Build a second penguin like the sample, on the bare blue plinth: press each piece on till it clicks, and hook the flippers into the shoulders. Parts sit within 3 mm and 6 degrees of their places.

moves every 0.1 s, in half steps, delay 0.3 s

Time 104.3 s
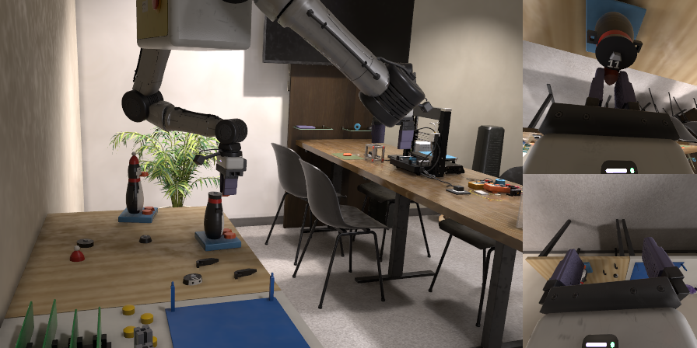C512 R588549579500600500546500411094e565511501 L477592600497600499461500592020e407531636

hold
hold
hold
L500498500
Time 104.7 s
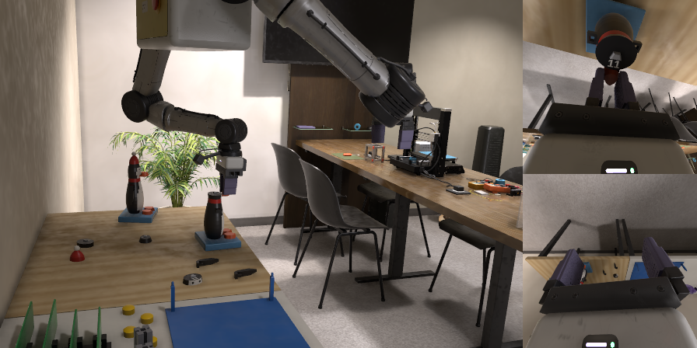C512 R588549579500600500546500411094e565511501 L477592600497600499461500592024e407531636

L498494501
L491472498500496500500
L474454495500492500500
L432468488500484500500e444468508
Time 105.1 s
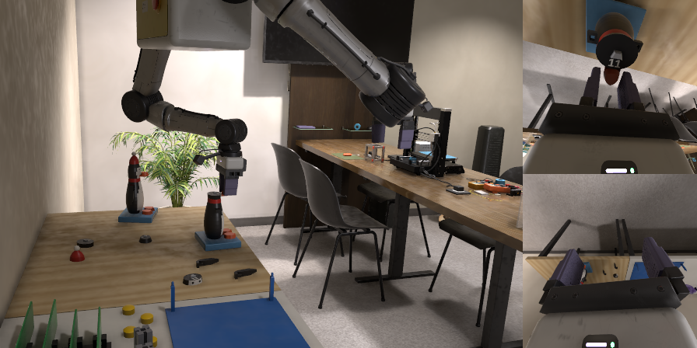C512 R588549579500600500546500411094e565511501 L477592600497600499461500592030e406531636

L393498481502478499533
L368520475502474499500
L368530475502472499500
L373534476502472499500
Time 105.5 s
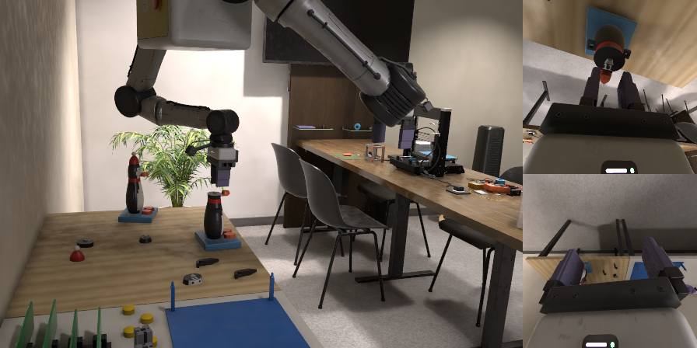C512 R588549579500600500546500411094e565511501 L464586597497600499452500588030e395525637

L373538476502474499500
L373542476500474500500e435440483
L375546478499474498500e444446479
L377550479501474498500e449454469
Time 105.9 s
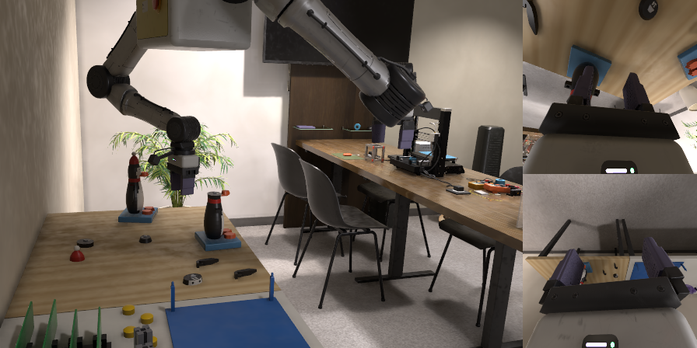C512 R588549579500600500546500411094e565511501 L438593592498600500436499576058e377512633

L379554476502472499500e455464459
L379558476500472500500
L383560477500474500500
L382560480500474500500
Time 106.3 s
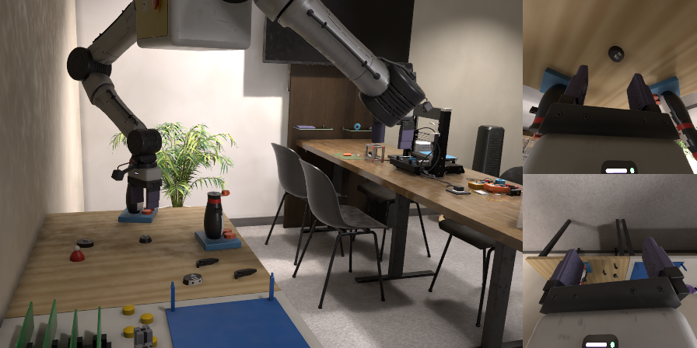C512 R588549579500600500546500411094e565511501 L412603588499600500422499562063e366503627

L386558479502474499500
L399550481502476499500e484498430
L422538483500482500500
L459520493500490500500
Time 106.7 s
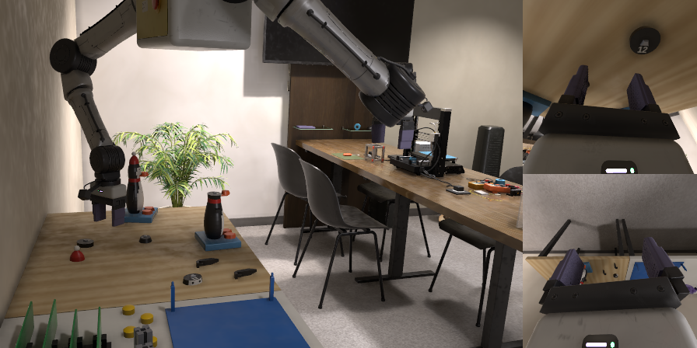C512 R588549579500600500546500411094e565511501 L387616584500600500411500546063e359499613

hold
L501502502
hold
L500504500
